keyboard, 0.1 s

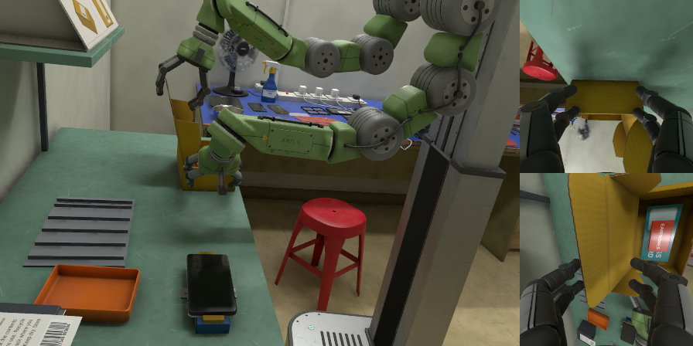R -173 274 1102, -34 93 -12, 91 36 21, 70, tips 19 -43 146, 18 43 147, -18 43 146, -18 -43 147. L -63 442 1018, -16 71 69, -97 0 -23, 83, tips 19 49 147, 18 -50 146, -18 -50 147, -18 50 146. Base. Camera 1336, 5 38 92, 99 -13 0

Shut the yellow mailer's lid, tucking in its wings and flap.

R> w1 L> ring 0 -1 1
